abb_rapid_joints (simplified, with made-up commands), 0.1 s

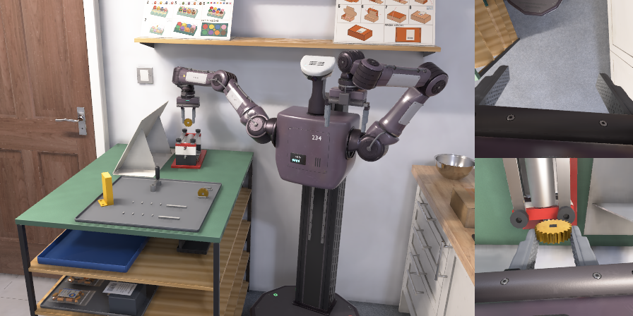R joints 33 132 -109 42 -74 73 158, -167 -740 183, 3 1 -100, 43 -90 0, 39. L joints 8 147 28 111 82 114 -63, 259 166 384, 0 0 -100, 0 100 0, 110. Torso joints 630. Base. Camera 1738 558 779, -83 -44 -33, -48 88 2
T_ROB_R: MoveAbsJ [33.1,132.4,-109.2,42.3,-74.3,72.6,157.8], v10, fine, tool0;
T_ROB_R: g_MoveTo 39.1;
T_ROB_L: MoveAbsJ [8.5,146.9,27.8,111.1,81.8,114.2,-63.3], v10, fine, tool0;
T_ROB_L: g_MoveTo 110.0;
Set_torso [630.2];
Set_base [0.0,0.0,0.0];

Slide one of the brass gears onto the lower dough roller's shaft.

T_ROB_R: MoveAbsJ [34.9,127.3,-121.0,34.6,-65.8,81.7,160.7], v500, fine, tool0;
T_ROB_R: g_MoveTo 0.0;
Set_base [0.1,-0.1,0.0];
